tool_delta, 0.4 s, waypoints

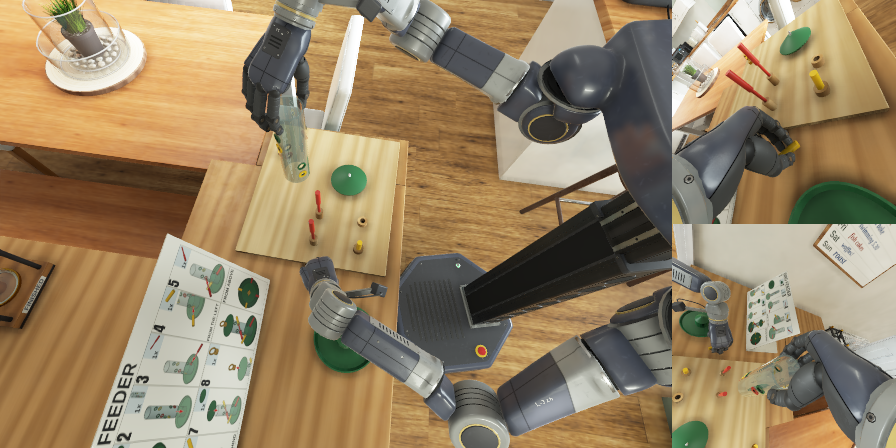R -69 423 398, 1 100 0, -59 1 -81, 50, tips 16 13 124, 21 78 125, 4 78 125, -12 71 122, -28 72 109. L -3 796 211, 1 100 -1, 25 -1 -97, 9, tips 15 -33 124, 21 -57 126, 4 -56 125, -13 -52 122, -28 -52 110. Base. Camera 829, 2 91 42, 100 -3 0

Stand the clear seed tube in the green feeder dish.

R500500500500500500485t499522496i499487498m500491498r500500500l500500500 L500499499500499586491t501491497i500505499m500502499r501500500l500500500 B500500500
